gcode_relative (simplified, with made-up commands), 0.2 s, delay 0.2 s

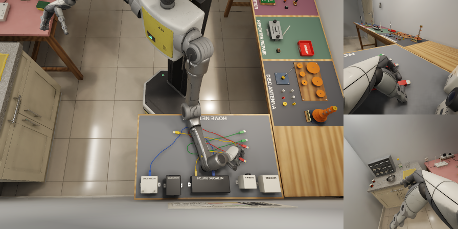R 492 -337 435, 65 42 -63, 48 -87 -8, 104, tips 9 -10 133, 25 112 135, 7 113 135, -11 113 131. L 186 764 6, -21 63 -74, 95 31 0, 8, tips 17 -34 122, 19 -68 124, 7 -47 80, -11 -44 71. Base. Camera 614 568 1277, -25 -22 -94, -71 71 2

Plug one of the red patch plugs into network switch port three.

T2 G91 G1 X0.0 Y0.0 Z0.0 A0.0 B0.0 C0.0 S0.0
T2 M100 (thumb) -0.4 0.1 0.0
T2 M100 (index) -0.1 -0.1 0.2
